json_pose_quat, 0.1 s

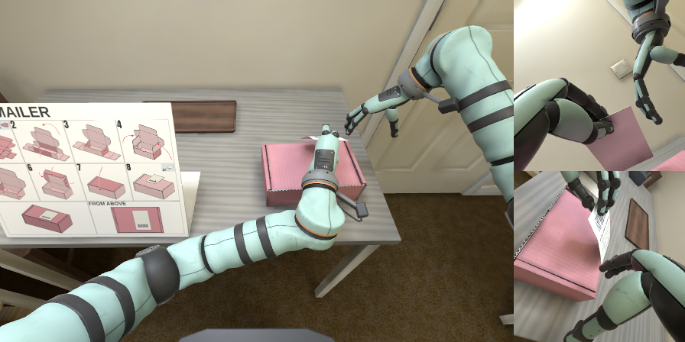R 573 -273 946, -4 -13 -99, 27 95 -14, 81, tips 13 -11 103, 18 89 104, 3 90 105. L 527 -160 968, 84 -28 -47, -50 -4 -87, 0, tips 14 -35 104, 18 -43 105, 4 -45 105. Base. Head 0 43. Camera 156 -2 1334, 61 0 -79, 0 -100 0
{"right": {"position": [0.573, -0.273, 0.946], "rotation": [0.011, -0.137, -0.988, 0.070], "gripper": 0.081, "thumb": [0.013, -0.011, 0.103], "index": [0.018, 0.089, 0.104], "middle": [0.003, 0.090, 0.105]}, "left": {"position": [0.527, -0.160, 0.968], "rotation": [0.261, -0.566, 0.643, -0.444], "gripper": 0.000, "thumb": [0.014, -0.035, 0.104], "index": [0.018, -0.043, 0.105], "middle": [0.004, -0.045, 0.105]}, "base": [0.000, 0.000, 0.000], "head": [-0.002, 0.753]}

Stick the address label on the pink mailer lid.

{"right": {"gripper": 0.080, "thumb": [0.013, -0.011, 0.104], "index": [0.018, 0.090, 0.104]}, "left": {"position": [0.526, -0.160, 0.968], "thumb": [0.016, -0.043, 0.101], "index": [0.017, -0.036, 0.102], "middle": [0.004, -0.043, 0.104]}}
